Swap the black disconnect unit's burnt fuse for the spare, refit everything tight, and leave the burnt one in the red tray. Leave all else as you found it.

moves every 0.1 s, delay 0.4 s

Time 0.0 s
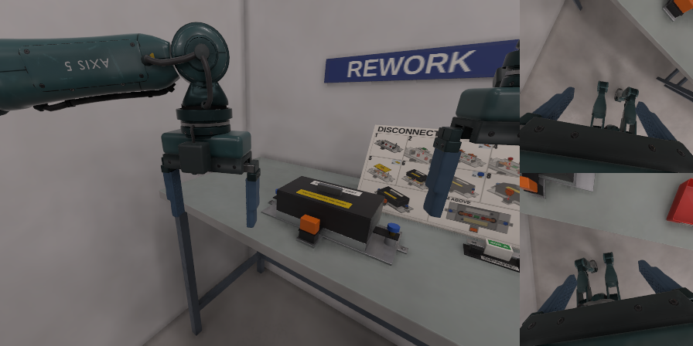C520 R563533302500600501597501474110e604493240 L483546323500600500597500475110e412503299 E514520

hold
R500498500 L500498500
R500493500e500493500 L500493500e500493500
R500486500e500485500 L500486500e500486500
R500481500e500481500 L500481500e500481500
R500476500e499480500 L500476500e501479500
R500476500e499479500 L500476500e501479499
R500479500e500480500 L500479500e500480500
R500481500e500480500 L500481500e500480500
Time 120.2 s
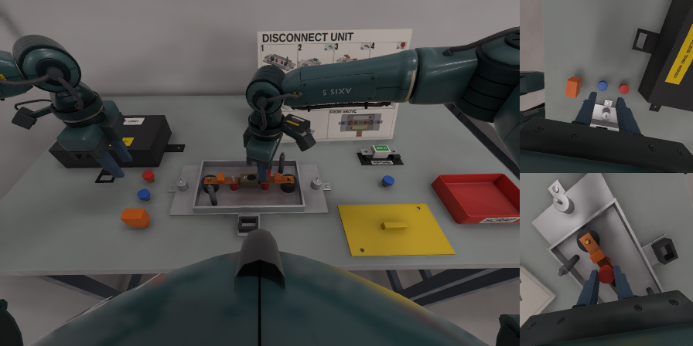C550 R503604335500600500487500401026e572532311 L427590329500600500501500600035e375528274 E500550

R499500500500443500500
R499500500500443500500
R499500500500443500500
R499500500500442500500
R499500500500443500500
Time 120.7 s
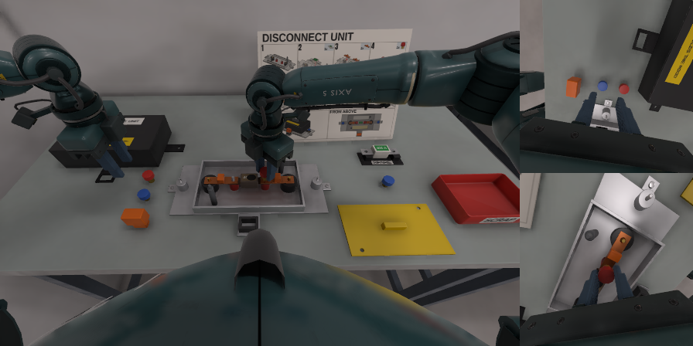C550 R503604335500600500574500433026e573533311 L427590328500600500501500600035e375528274 E500550

R499500500500443500500
R499500500500446500500
R499500500500460500500
R499499500500476500500
R500498500500489500500
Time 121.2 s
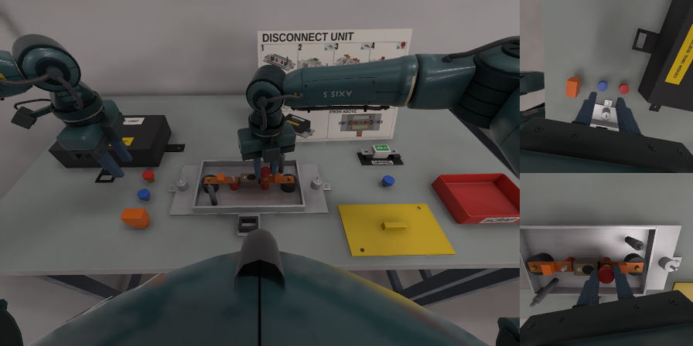C550 R503604335500600500590500543026e573535311 L427590329500600500501500600035e375528274 E500550

R500497500500496500500
R500496500
R500497500
hold
hold
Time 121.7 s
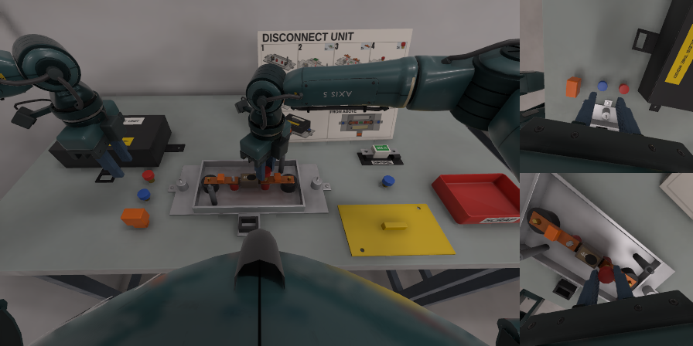C550 R503603335500600500564500577026e573535311 L427590328500600500501500600035e375528274 E500550

R502494501500503500500
R506488503500508500500e505489498 L501500500
R516485508500519500500 L509500501
R526485513500530500500 L519499502
R534486517499539501500 L532500504
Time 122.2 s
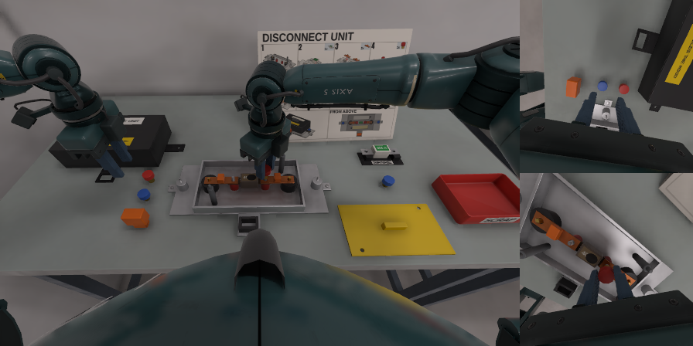C550 R503602335500600500564500576026e574535311 L427590328500600500501500600035e375528274 E500550

R538488519500544501500 L543501505
R538498519500544500500 L550504506
R537509518499543500500 L552508506e532494535
R538517519499545500500 L552512507
R540521521500548500500 L551514506
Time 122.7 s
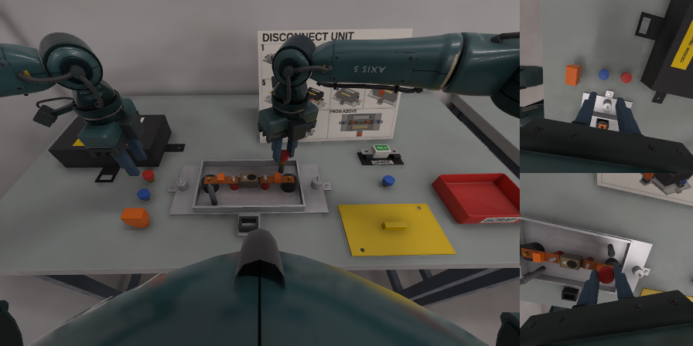C550 R518593343499600500596501526026e585529307 L440590330500600500501500600035e381526283 E500550

R541523521500550500500 L547516506
R540522520499549500500e513508493 L539515505501500500500
R538520519499545500500e509506495 L529512504
R532517517500538500500 L518507502
R520515510500525500500 L509503501
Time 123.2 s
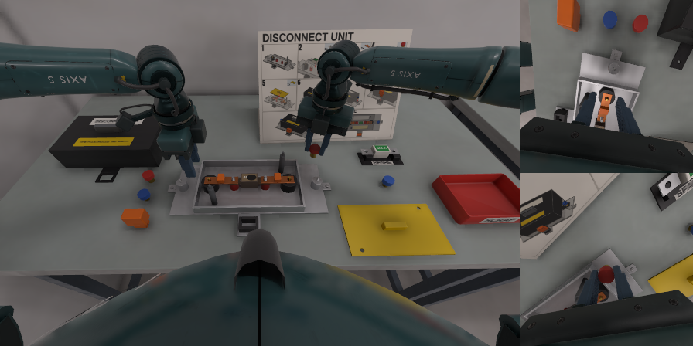C550 R537601352499600500587501450026e593532304 L465596332500600499501501600035e397526298 E500550

R511513505500513500500
R504510502500505499500
R501507501
R500504500
R500503500500500500512
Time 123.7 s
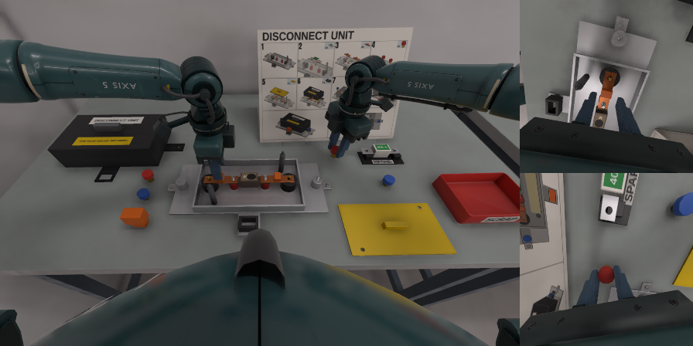C550 R554611360498600499536500407026e598536301 L477600334500600500501500600035e409528306 E500550

hold
hold
hold
hold
hold
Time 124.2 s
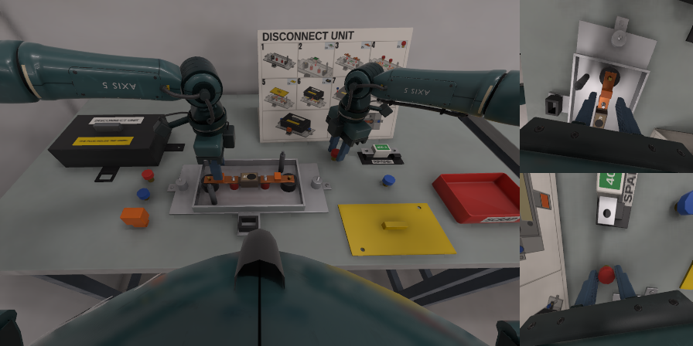C550 R555614360499600499533500406035e597538302 L477600334500600500501500600035e409528306 E500550

R500490499 L500507500
R501480497500501500497 L499515500499499500500e502504502
R503474487500504500500 L499517500
R505471475500508500500 L500515500
R508471464500512500500 L501510499
R510470456500515499500 L500505500500500500477
R510474454500516499500 L500502500
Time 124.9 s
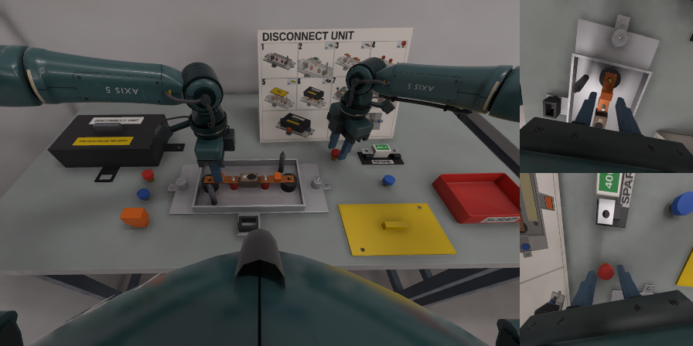C550 R555609359499600500532500405035e600535300 L476605334500600499500501600035e409530306 E500550

R509480457499514499500
R507487468499510499500
R504492479499507500500
R502497490499504500500
L500499500
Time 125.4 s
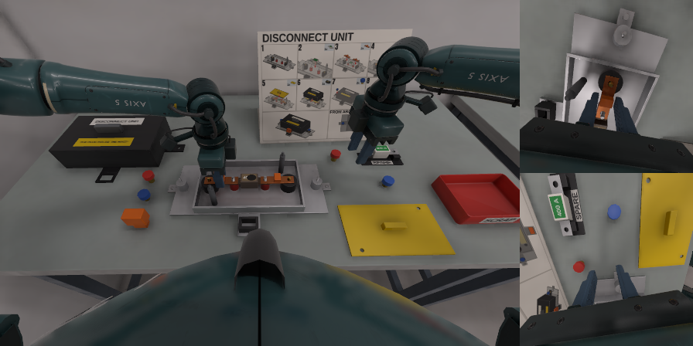C550 R559594338500600501508501400035e615528286 L477609334500600499500501600022e410532307 E500550

R500500500 L500495500
L500489500
L500486500
L500486500
L500492500
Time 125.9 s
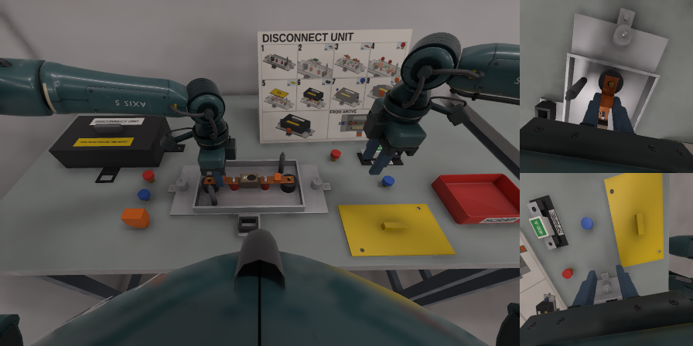C550 R561591330500600500499500400035e618528282 L477609333500600499500501600021e409532307 E500550

hold
hold
R491500501 L492496499
R480500502 L482491498
R468500503 L470487497
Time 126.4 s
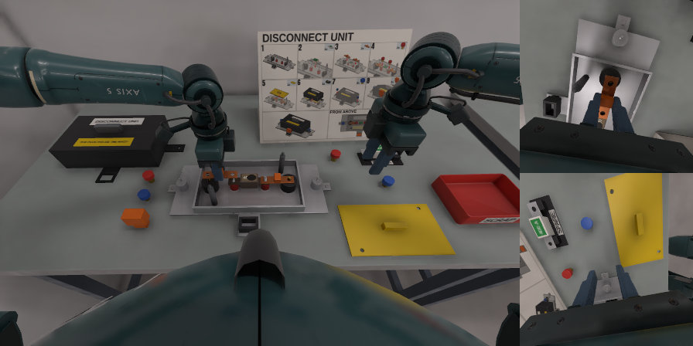C550 R561590330500600500499500400035e618528282 L477603334500600499500501600021e409529306 E500550

R458501504e474495526 L461484495
R451504504500499500500e466494530 L453482495
R448507504e461497531 L449483494
R447511505e459502529 L448487494500501500500
R449514505e458505526 L448491494
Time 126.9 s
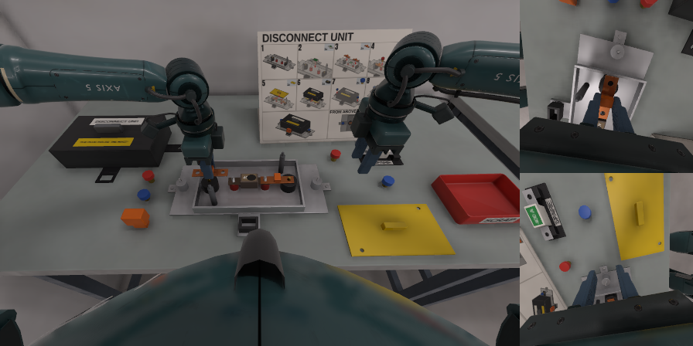C550 R552591331500600500499500400035e613527288 L469600333500600499500501600021e402528302 E500550

R454516504 L451494494
R460515504 L457496495
R472512503 L469499496
R482508502 L481500498
R492503501 L491500499
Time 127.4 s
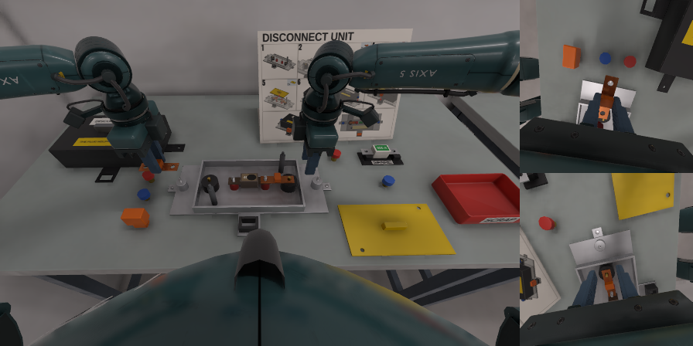C550 R525595334501600500500500400035e592526304 L442592330501600500501500600021e382526284 E500550

hold
hold
hold
hold
hold
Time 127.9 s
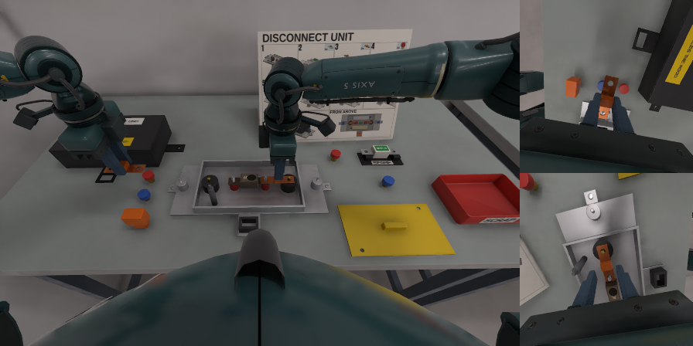C550 R511601335500600500500500400035e579530309 L427591329500600500501500600021e375529274 E500550

hold
R501508500
R501515500
R500518500
R500515500
R500510500
R500506500
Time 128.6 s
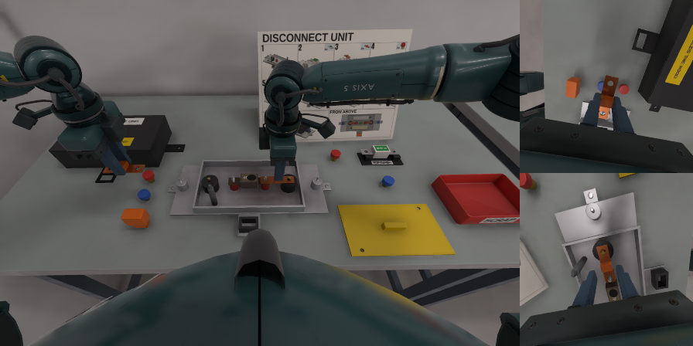C550 R511604335500600500500500400035e579531310 L427591329500600500501500600021e375529274 E500550

hold
hold
R500500500501500501477
hold
R500500500500500500500
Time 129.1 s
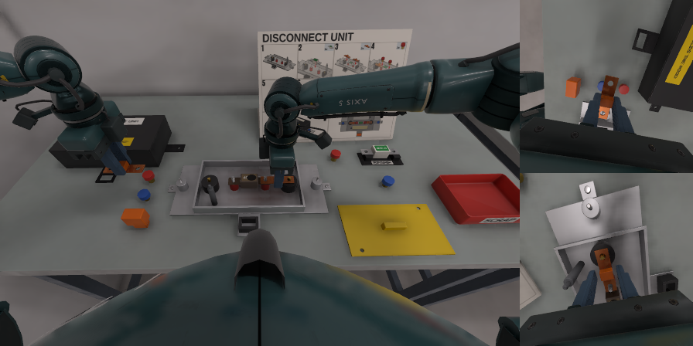C550 R511609335500600500500500400035e579534310 L427591329500600500501500600021e375529274 E500550

hold
R500499500
R500494500
R500489500
R500486500
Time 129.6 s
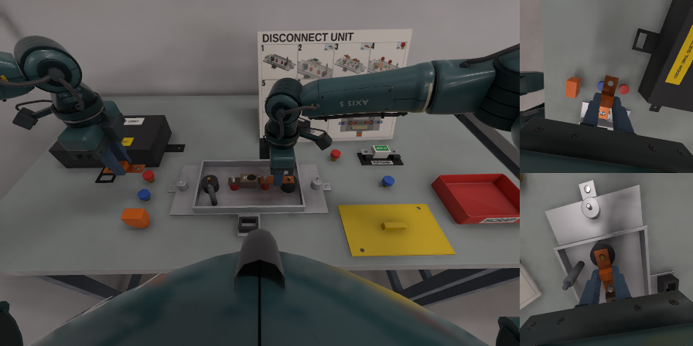C550 R511609335499600500500500400021e579534310 L427591329500600500501500600021e375529274 E500550

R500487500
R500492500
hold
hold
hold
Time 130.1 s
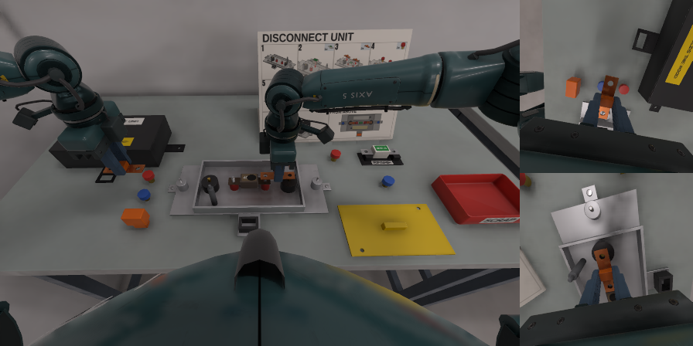C550 R511604335499600500500500400021e580532309 L427591329500600500501500600021e375529274 E500550

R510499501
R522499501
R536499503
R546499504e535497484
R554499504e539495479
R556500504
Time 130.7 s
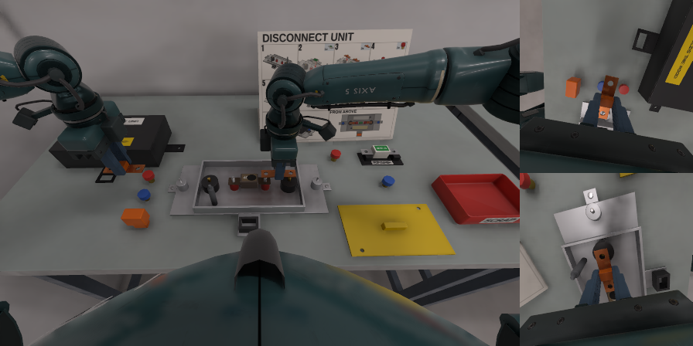C550 R512603335500600500500500400021e581531309 L427591329500600500501500600021e375529274 E500550

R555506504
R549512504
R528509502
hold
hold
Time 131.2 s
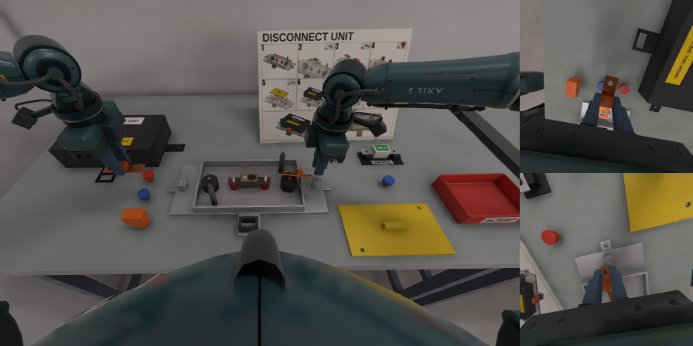C550 R538602337499600501500501400012e601530299 L427590329500600500501500600021e375529274 E500550

R493497501498488501518
R486494502495474503500
R478491504493463506500
R473489504492454509500
R471490504492449511500
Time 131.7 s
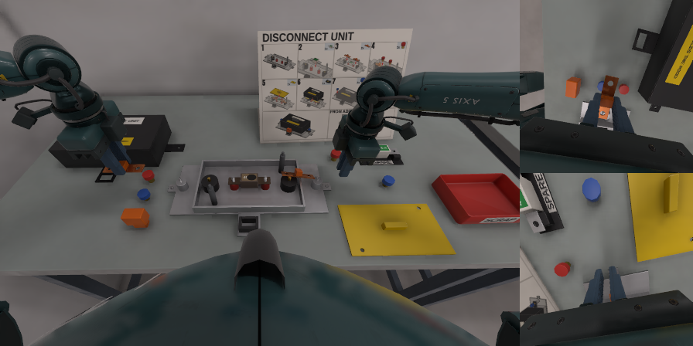C550 R551605338500600500500500400012e609532293 L427590329500600500501500600021e375529274 E500550

R471492505493449513500
R471494505494449515500e472507517
R472495504495452516500
R478496503497462515500
R485498502498475511500
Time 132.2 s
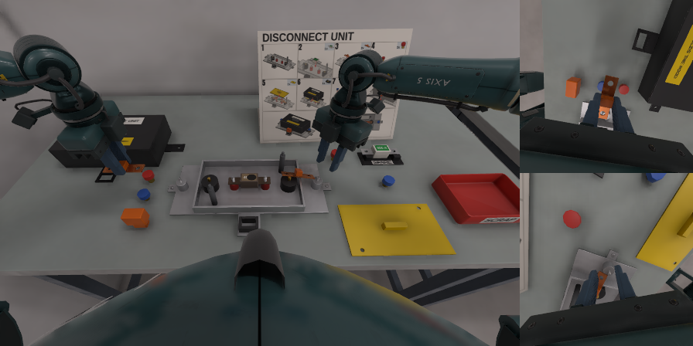C550 R539601340492598485567494426030e600534300 L427590329500600500501500600021e375529274 E500550

R493499501499487506500
hold
R500500501
hold
hold
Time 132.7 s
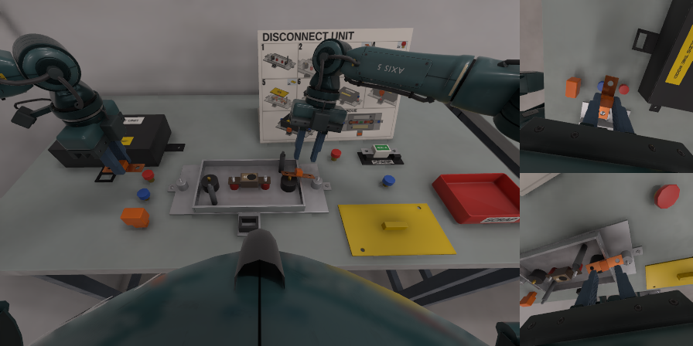C550 R527598342485593468599514493030e587538307 L427590329500600500501500600021e375529274 E500550

hold
hold
R499506496500499500500
R498512493
R497515492
R497515494
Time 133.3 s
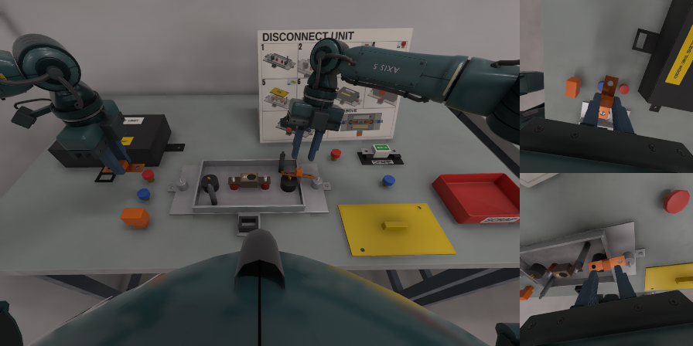C550 R526598342484593467599515497030e587539307 L427590329500600500501500600021e375529274 E500550

R498514495
R498510496
R499506498
R499504499
hold
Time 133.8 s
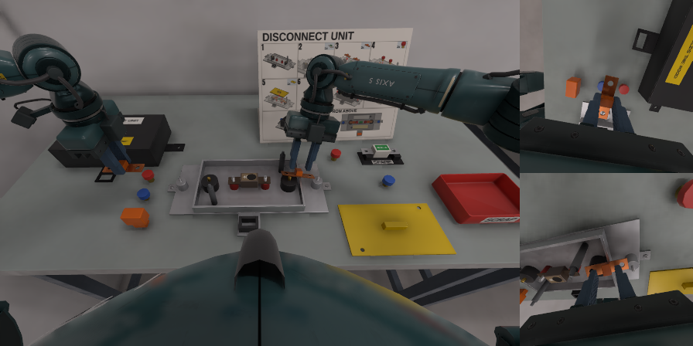C550 R525605339485593467599515498030e587542307 L427590329500600500501500600021e375529274 E500550

R500501499
R500500499500500500478
R500500500
hold
hold
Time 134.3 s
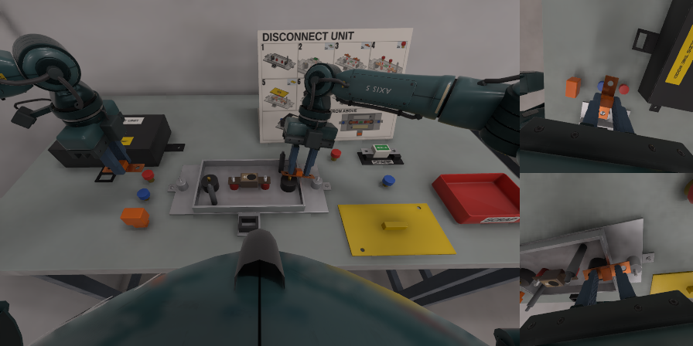C550 R524607338485593467599515498030e587543307 L427590329500600500501500600021e375529274 E500550

hold
R500496500
R500490500
R500484500
R500481500
R500482500
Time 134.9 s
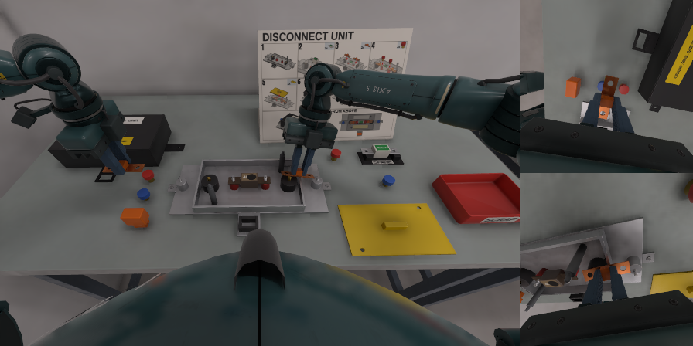C550 R524607338485593467599515498015e587543307 L427590329500600500501500600021e375529274 E500550

R500486500
R500491500
hold
hold
hold
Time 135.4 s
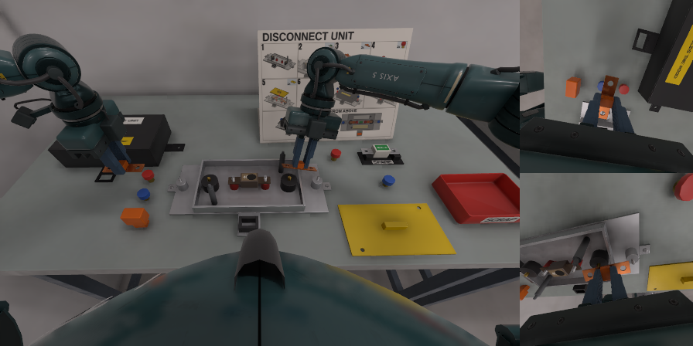C550 R524599338485593467599515498015e588540307 L427590329500600500501500600021e375529274 E500550

R510502499503500499500
R521505499508500498500e522493489
R533506498512501496500
R541507498515501495500
R544510498516500494500
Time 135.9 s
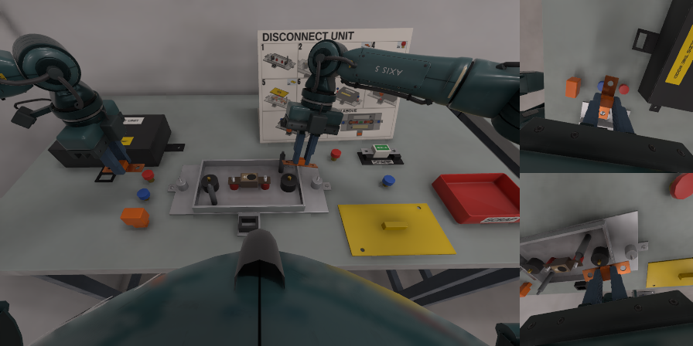C550 R524597338485593467599515498015e588539306 L427590329500600500501500600021e375529274 E500550

R544513498516500494500
R544521498516501495500
R539528498515500495500
R529528498511500496500
R517522499506500498500
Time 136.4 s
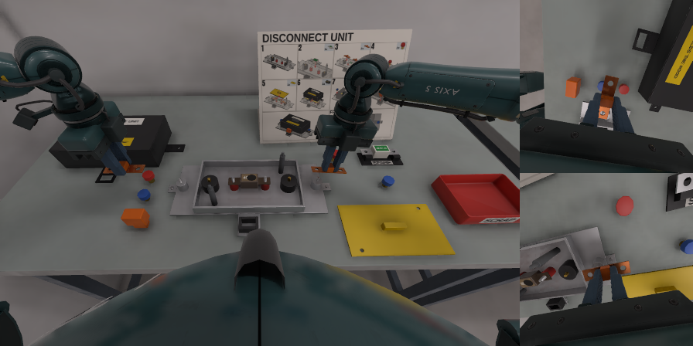C550 R545602337494600493600506500015e605537296 L427591329500600500501500600021e375529274 E500550

R507514500
R502508500501500499500
R500505500
R500503500500500500513
R500502500
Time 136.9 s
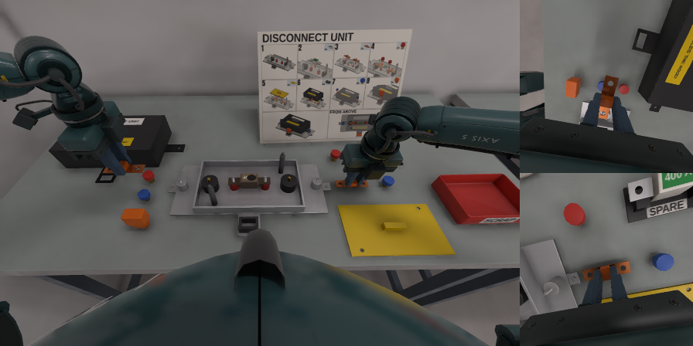C550 R561616336500599513600500500015e617541284 L427591329500600500501500600021e375529274 E500550

hold
hold
R500500500
R500494499
R499487498
